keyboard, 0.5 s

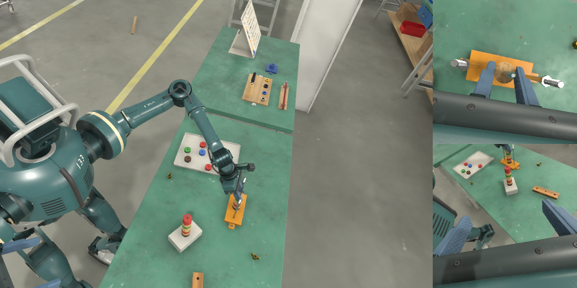R -295 691 247, 66 50 56, 66 -4 -75, 110. L 224 938 633, 48 87 -11, -24 0 -97, 30. Base. Camera 1045, 10 72 69, 99 -14 0

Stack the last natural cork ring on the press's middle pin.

L> f1 s1 z11
